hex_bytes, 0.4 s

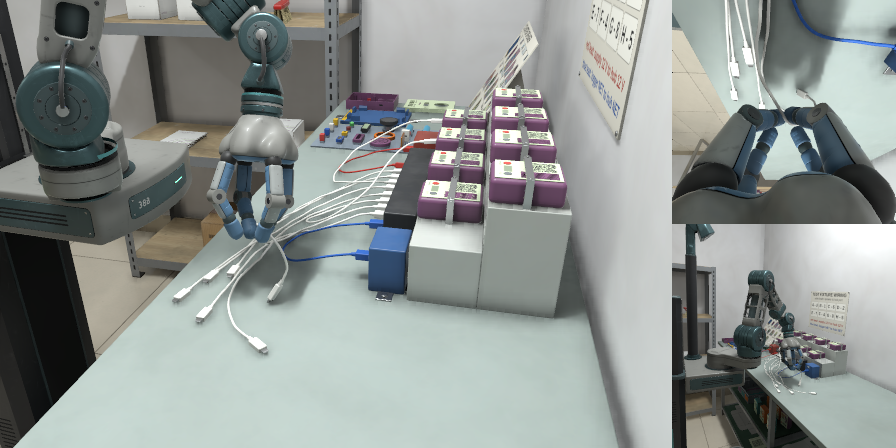R -121 370 756, -8 93 -37, 56 -26 -79, 16, tips 0 -9 157, 13 0 159, 0 27 158, -26 0 157. Base. Camera 1276, 0 44 90, 100 1 0

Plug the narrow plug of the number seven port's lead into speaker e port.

9126FF8ED800800800E6B800800800800800800800800800800800800800800800
